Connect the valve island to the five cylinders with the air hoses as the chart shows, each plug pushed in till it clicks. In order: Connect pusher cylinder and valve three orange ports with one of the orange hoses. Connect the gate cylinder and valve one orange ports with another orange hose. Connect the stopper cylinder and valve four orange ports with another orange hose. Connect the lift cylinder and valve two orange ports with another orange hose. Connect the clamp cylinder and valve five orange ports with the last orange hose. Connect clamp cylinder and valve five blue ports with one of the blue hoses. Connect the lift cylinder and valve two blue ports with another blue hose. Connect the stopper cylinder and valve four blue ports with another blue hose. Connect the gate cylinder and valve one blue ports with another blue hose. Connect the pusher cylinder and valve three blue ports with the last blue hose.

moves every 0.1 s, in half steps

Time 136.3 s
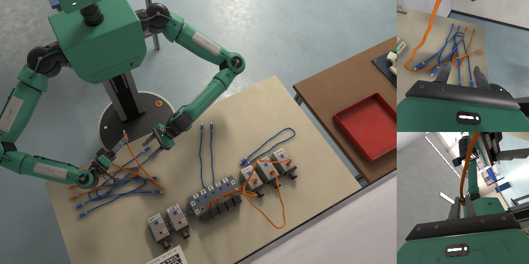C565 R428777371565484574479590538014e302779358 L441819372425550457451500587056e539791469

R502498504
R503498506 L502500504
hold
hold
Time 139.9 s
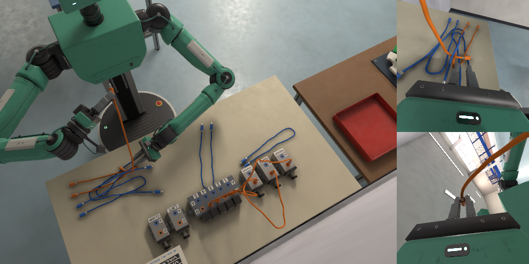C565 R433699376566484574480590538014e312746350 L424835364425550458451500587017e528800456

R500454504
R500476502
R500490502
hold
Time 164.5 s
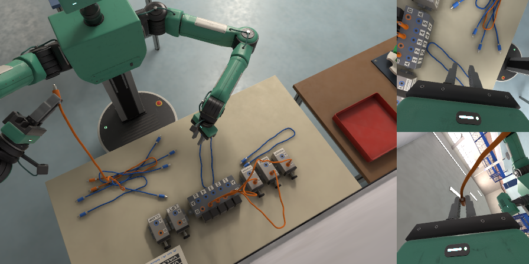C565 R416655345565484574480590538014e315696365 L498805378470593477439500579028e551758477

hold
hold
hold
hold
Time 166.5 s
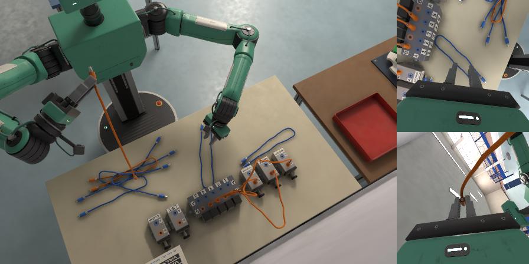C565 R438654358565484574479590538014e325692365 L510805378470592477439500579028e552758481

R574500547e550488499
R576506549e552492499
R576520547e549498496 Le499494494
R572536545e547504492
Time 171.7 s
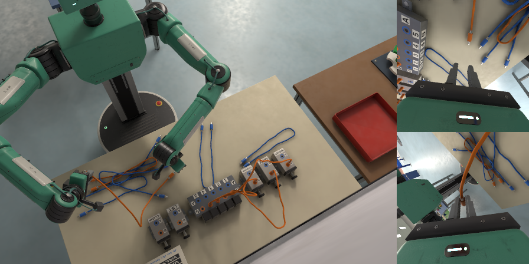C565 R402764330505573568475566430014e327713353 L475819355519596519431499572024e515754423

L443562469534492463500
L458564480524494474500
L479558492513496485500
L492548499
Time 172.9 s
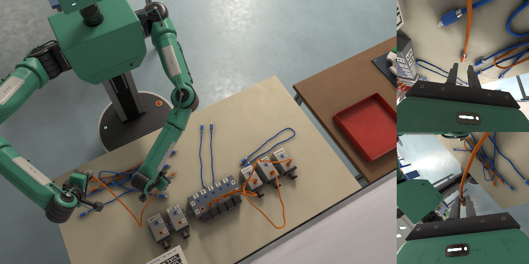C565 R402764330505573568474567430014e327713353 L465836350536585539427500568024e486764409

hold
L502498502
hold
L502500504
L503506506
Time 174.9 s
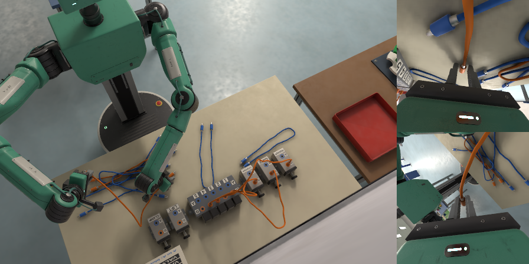C565 R402764330505573568474566430014e327714353 L467847351537584539428500569021e486770410

Re501522492
Re493542485 L500498504
Re494552483
Re495550486
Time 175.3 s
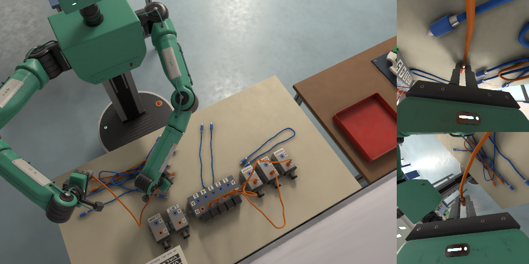C565 R402764330505573568475566430014e325720351 L467847351537584539428500569013e486770410

R502498504e497554486
Re501550486
Re503550488
R502498504e507548489
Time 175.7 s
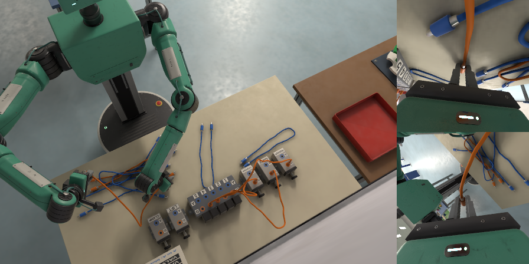C565 R402764330505573568474566430014e323730348 L467847351537585539428500569013e486770410

R512508501498500498500e515538489 L502480504
R528522499494502495500e521522492 L502456504
R549538496489504491500e525520492 L504430502491494507500
R563552494483506486500e523520494 L508412503480488516500
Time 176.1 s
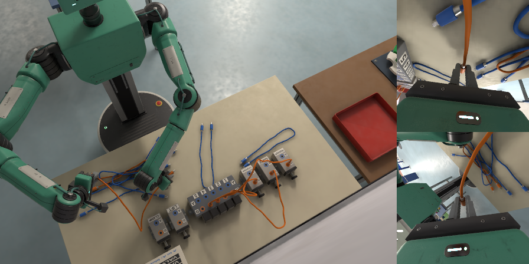C565 R407769329508576565476565428014e326736347 L467839351535586537427501568013e490765410

R573562491476510480500e517524494 L518414502470480523500
R580568487468514475500 L526428502461472531500
R578566485465516471500e494540497 L536444503455470532500
R576564483463518470500 L546456502453470532500
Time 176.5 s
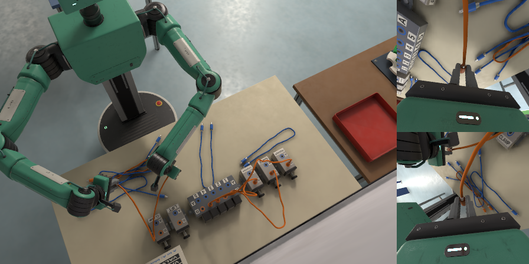C565 R423783326527584547479553418014e327742346 L472823351512598516416502554013e513757422

R572560481463520470500 L554466501451470530500e606498592
R570556478461522470500 L560472502449468527500e597508599
R566554478460524472500 L566476502448470523500
R564552480460526472500 L572480503446470519500
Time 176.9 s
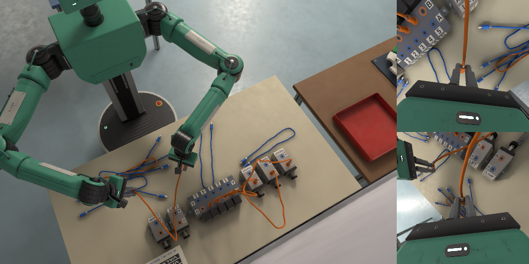C565 R438796321549585518474533409014e324747346 L484817351494598479406501533013e534758443

R562552478460528472500 L578482501446470515500
R561550475460530472500 L580486499445470513500
R558548477462530474500 L583492496447472509500
R556546477466528477500 L585496492449474505500
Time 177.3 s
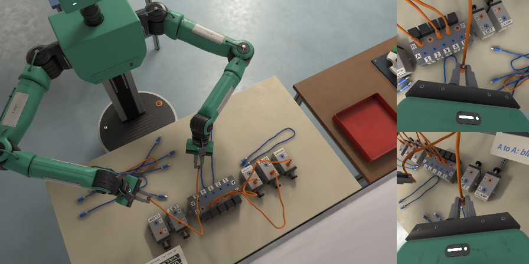C565 R451807315564575483459514410014e326752346 L502814351494581442401501511013e546764466

R556548477468526479500 L588506484449474503500
R559552475470526479500 L593518472450474501500
R555550473474524481500 L582532463460480500500
R545546474481518486500 L560544457474486500500e484550495
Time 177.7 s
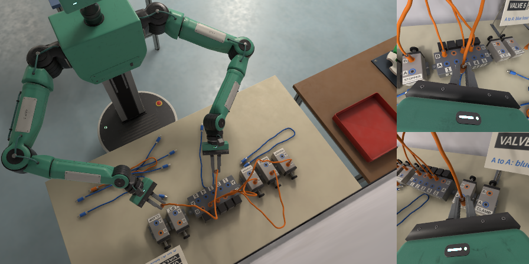C565 R464818309568559457445503417014e335766346 L521818345505558418400500494013e548776478

R534538477489512491500 L532544455e481536472
R526532482 L516538461496496500500e481526464
R515520489 L504524474
L499510490
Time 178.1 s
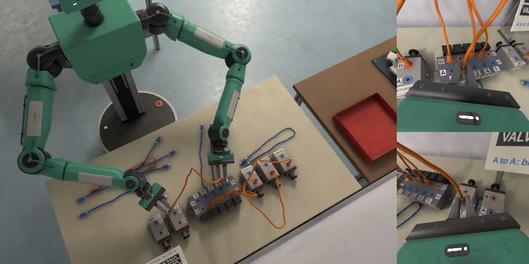C565 R470826305568554450440501420014e342775348 L526826337508553416400499490013e545781473

R500498502
hold
hold
hold
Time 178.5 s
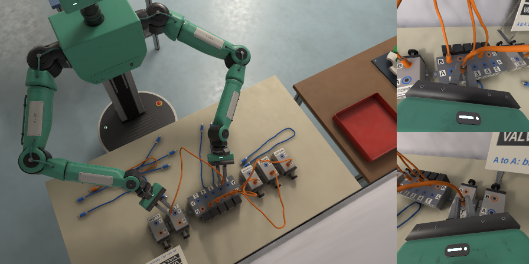C565 R470826305568554450440501420014e342776348 L526827337508553416401499490013e544782473

hold
R498498500 L496496500
hold
L496498500
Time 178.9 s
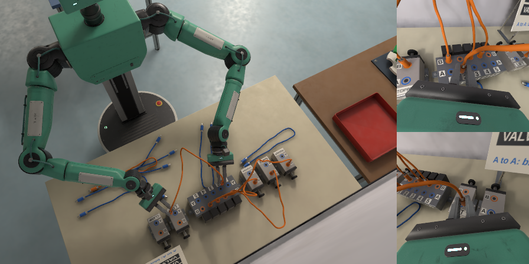C565 R470826305568554450440501420014e342776348 L526826337508553416401499490013e544782472

hold
L498498502
hold
hold
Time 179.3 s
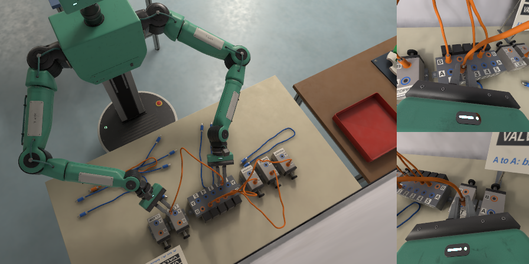C565 R470826305568554450440501420014e342776348 L526827337508553416401499490013e544782472

hold
hold
hold
hold
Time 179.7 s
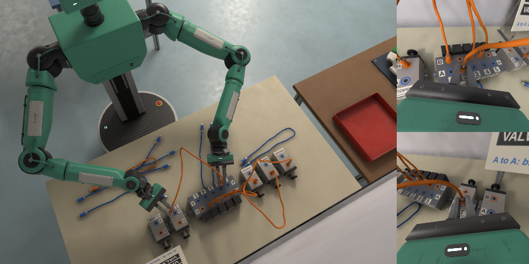C565 R470826305568554450440501420014e342776348 L526827337508553416401499490013e544782472

hold
hold
hold
hold
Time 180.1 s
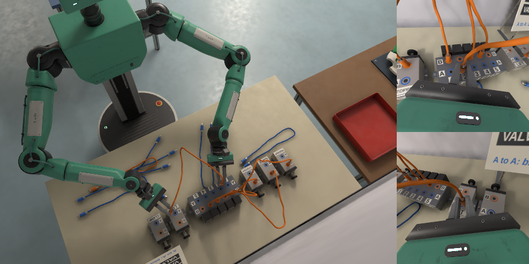C565 R470826305568554450440501420014e342776348 L526827337508553416401499490013e544782472

hold
hold
hold
R507496491 L501496488
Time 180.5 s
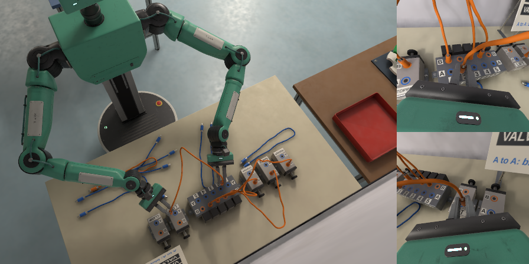C565 R470826305568554450440501420014e342776348 L526827337508553416401499490013e544782472

R518494480 L507494472
R531494469498500500500e544484498 L510494457500502500500
R538496463 L513496449500502498500
R531500469 L510500455
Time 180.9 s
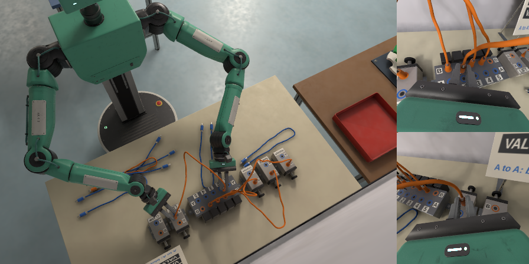C565 R476825299568554450441500420014e350773347 L528826328508553416400500491013e542780465

R520506478 L507506469
R509510491 L503510484
R502514498 L498514496
R498522502 L498522502
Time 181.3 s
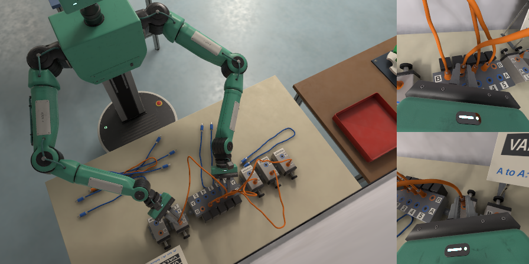C565 R480828296568554450440500420014e355774348 L529829324508553416400500491013e540781460

R498526502 L498526502
R498520500500500500500 L498522502
R498516500
hold
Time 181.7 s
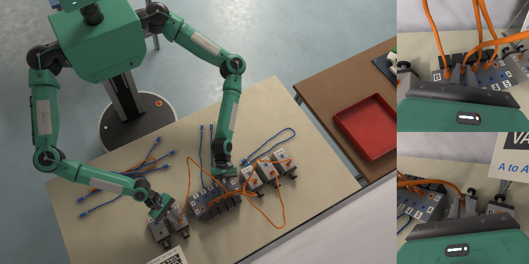C565 R480830296568553450441500419014e355777349 L529831324508552415400500491013e539783460

hold
hold
hold
hold
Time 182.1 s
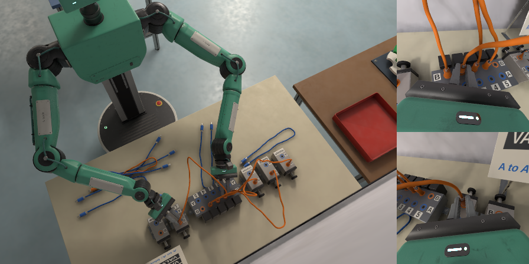C565 R480830296569553450441500419014e355777349 L529831324508552415400500491013e539783460

hold
hold
hold
hold
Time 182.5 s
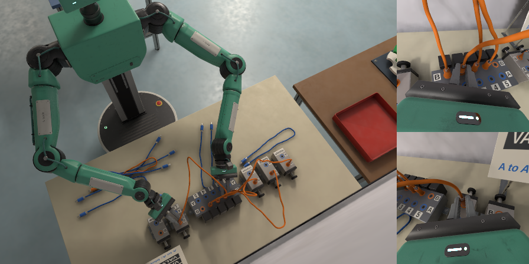C565 R480830296569553450441500419014e355777349 L529831324508552415400500491013e539783460

hold
R498510500 L498512502
R498518500 L498520502
R498528502 L500528504504500502500e497498490
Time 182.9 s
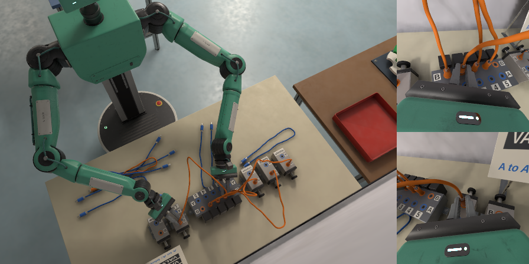C565 R480830296569553450441500419014e355777349 L529831324508552415400500491013e538784460

R498534502502500502500 L500534502506500503500e495498489
R498538502 L498538502
R496532502 L498534504
hold
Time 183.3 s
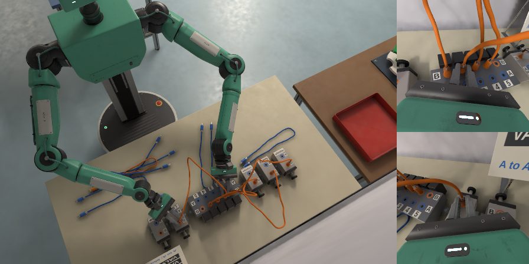C565 R480832296569551449441500419014e355779350 L529832324508551414400500491013e538784460

R496522502 L498522504
R496514502 L498514504
R496504502e507476493 L498504504
R496496502e509478493 L498496504
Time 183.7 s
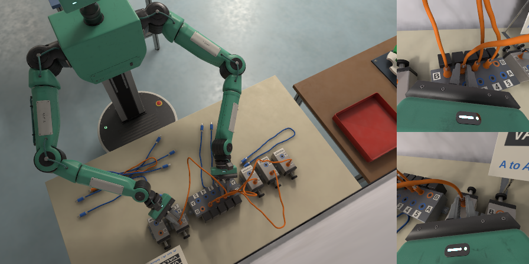C565 R480832296569552450441501419014e355778349 L529832324507552415400500491013e539783460

Re506488497
R496494502
hold
hold
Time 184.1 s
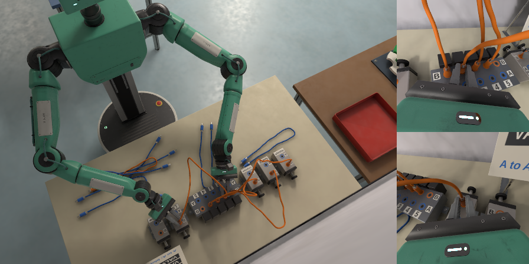C565 R480832296568554451441501419014e355776349 L529832324507554416400499491013e539782460

hold
hold
R496496502500500500511 L500496504500500500511
R496496504 L499496506
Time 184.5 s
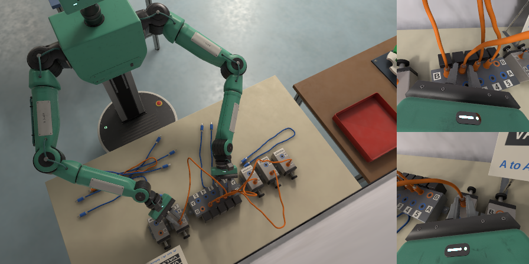C565 R480831296568554451441501419024e355776349 L529832324507554416400499491024e539782460

R483486512 L496486522
R468476525 L492474539
R448462537 L486460559502502500500e528480549
R433452546502496504500 L473450574502506500500e533468557
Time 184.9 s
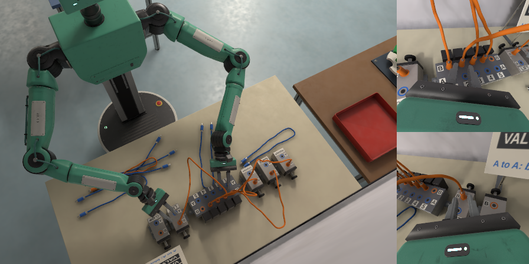C565 R472826301568554451441501419025e347775348 L527826333506554416400499492024e543780467

R417454553510486519500 L454444586504520498500e537448560
R406462558519474534500 L433448592510536499500
R404472555524466544500e448394493 L422452587512546499500
R405482549525462551500e466426499 L414460582512548499500
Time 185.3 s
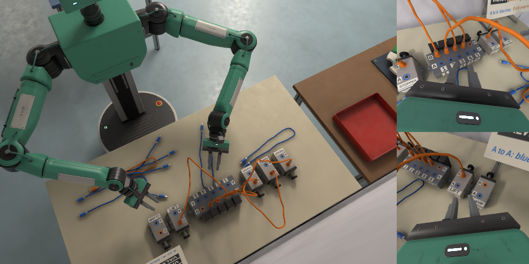C565 R452819313559576471458498409025e332755345 L514816351486559421402500517024e550767480

R405488551523458556500e478444502 L404464579514550497500e508460517
R399488551521456560500e490452501 L396466581514552495500e509452515
R393492550516456562500e500456502 L388466580512550497500e505454507
R389492546510456563500 L386466580511546495500
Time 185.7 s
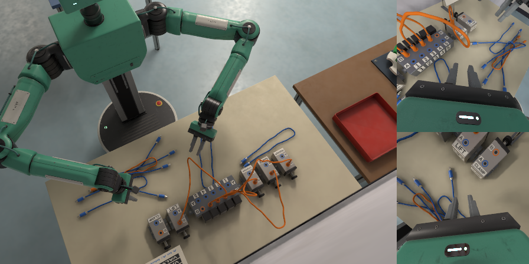C565 R431817323526596495488498401025e327744346 L492809368463567435413500550024e553757486

R387496544504456565500 L384472578509540495500
R386496540500456564500 L389474570506532497500
R384502537496458564500 L408480556506522499500
R380508537490458561500 L432484540504514498500e498488482
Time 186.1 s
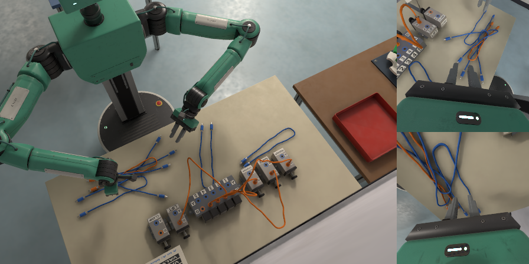C565 R407817331482598495520498402025e328736347 L471804381453571447425500566024e553755484

R380520535487460557500 L460490522e497488484
R382532533485464553500e502486502 L481496510
R403548529488472541500
R432556522492482525500
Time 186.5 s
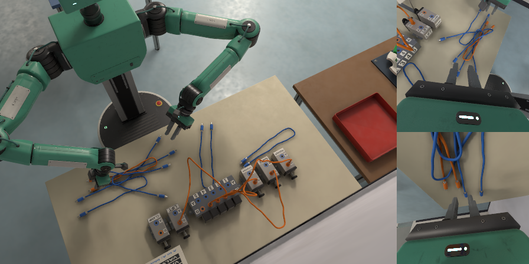C565 R385825337455587478543499410025e327733347 L468803383453571448426500567024e552752483

R456562516497492514500
R477554508e503540494
R492536503e498534496
hold
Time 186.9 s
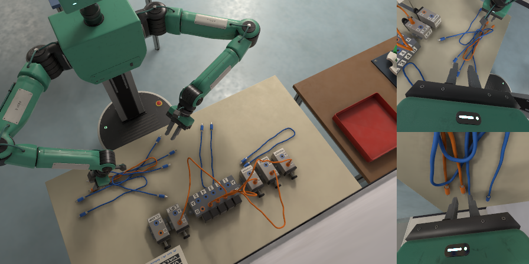C565 R381836338452585477544500410025e327741346 L468804383452571448426500567024e552752483

hold
hold
hold
hold
R496508500500502500496
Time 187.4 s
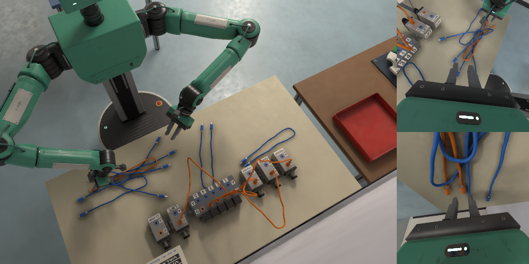C565 R381836338452585477544500410025e327741346 L468804383452571448426500567024e552752483

R494518497
R494528495498504500500
R494532495498504500500
R494528497
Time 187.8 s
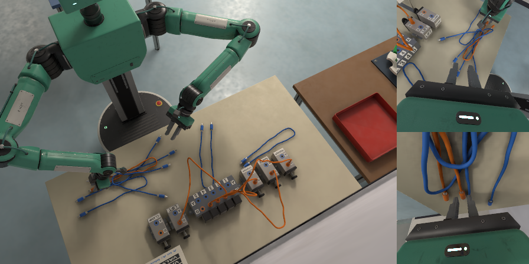C565 R380842337451584477542500409021e328744346 L468804383452571448426500567024e552752483

R496520500e496528500
R495510506
R493502509e490520501
R495496512
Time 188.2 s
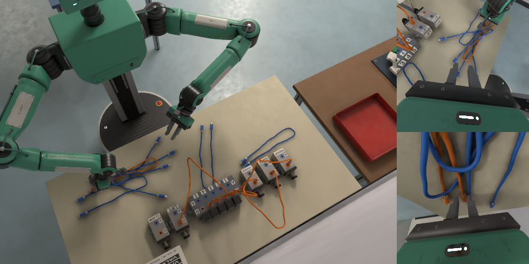C565 R379844338452584477542500409021e326748346 L468803383452571448426500567024e552753483

R493500513
R495504510
R498508504
R500510500
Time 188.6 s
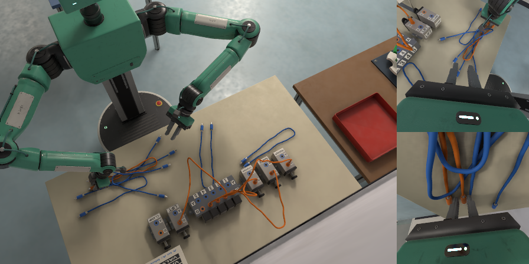C565 R378845339452584477542499409020e325749346 L468804383452571448426500567024e552752483

R500510500
hold
hold
hold
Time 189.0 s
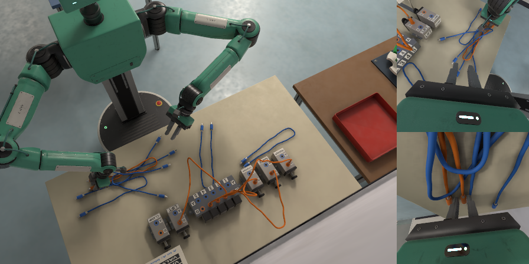C565 R378845339451584477542499409020e326750346 L468804383452571448426500567024e552752482

R498510500
R500510500
R506506499
R514504497
R512504499
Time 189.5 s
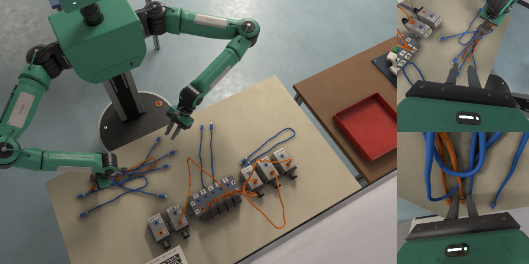C565 R380845338451584477542499409020e327750346 L468804383452571448426500567024e552752483

hold
R502504502
hold
R502504502502500498480 L500498502500500500532
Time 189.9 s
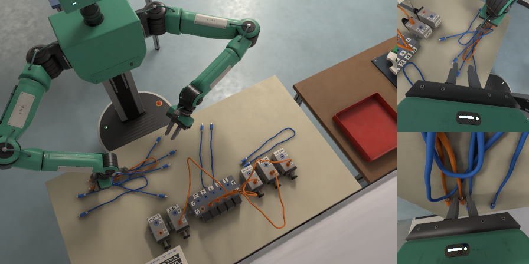C565 R380845338451584477542499409019e328750346 L468804383452571448426500567024e552752483

R502502502
R500496504 L498498500
R494482501 L486502495498502500500
R496456502502502500500 L475504490
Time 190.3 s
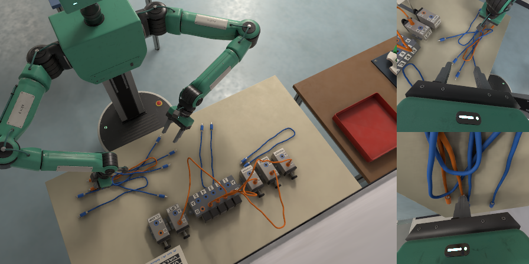C565 R381842339451584478541500409000e327749346 L467804382452571448427500568056e552753482

R499430508514520503500 L465508485498502502500
R501416516530540507500 L458510480498504502500
R504420520541556508500 L450514475496508504500
R506428523548564506500 L440516470495510506500
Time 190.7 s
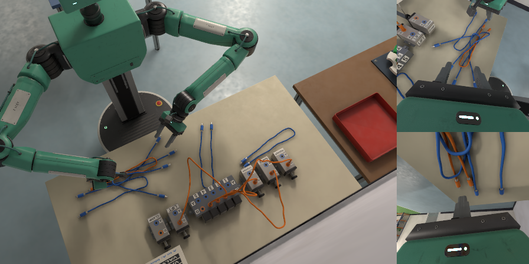C565 R381825342446583513512522403000e325744346 L457807377448568449430500571056e550756473

R510432525552568505500 L433518468493510507500
R512436527554566503500e492512501 L429518467493512507500
R516438526554566499500e486516503 L429516467491514509500
R518438524553566497500e475518506 L431516467491514509500
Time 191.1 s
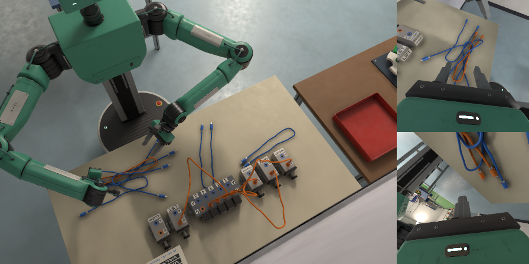C565 R384812347465568565468557424000e322746347 L443811369440563451437500577056e544762460

R520438522553566493500 L431516467491514509500e465528443
R524438518553566487500 L429516467493514509500e461528442
R527436517554566483500 L429516467493514511500e459528444
R527436515552564481500 L431518469493512509500e457536448
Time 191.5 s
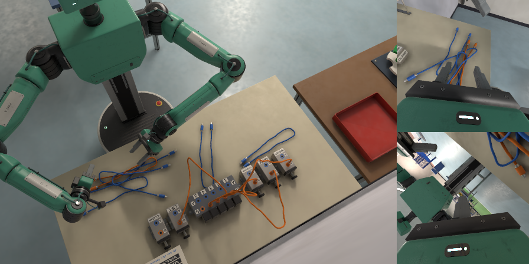C565 R389799350509537592451582472000e312751350 L428815361430555454445500584056e536768448

R529432511550564477500 L437516470493510507500e456534452
R529430511549564474500 L442516475495508508500
R529430509547562472500 L450512477495506506500
R529432509541554474500 L459510482498504504500
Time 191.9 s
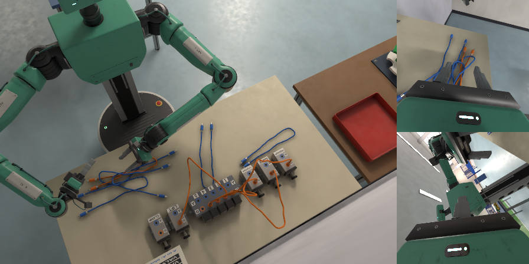C565 R395785352553500585466592522000e295756357 L416818355426551457450500587056e528774439

R527444509530542479500 L471506487498502502500
R521456508519530486500 L481504492498502502500
R514476505511516493500 L488502497
R506490505
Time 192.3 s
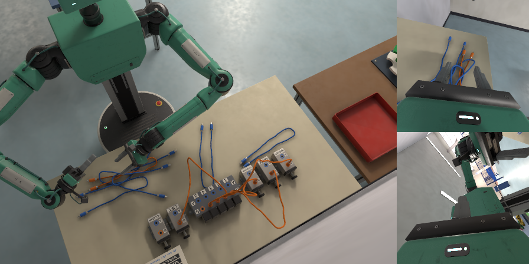C565 R399777352566484573480590538000e288758362 L412819353424550458451500587056e524777436

hold
hold
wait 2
R501498506 L502498504
R503498506 L503498506
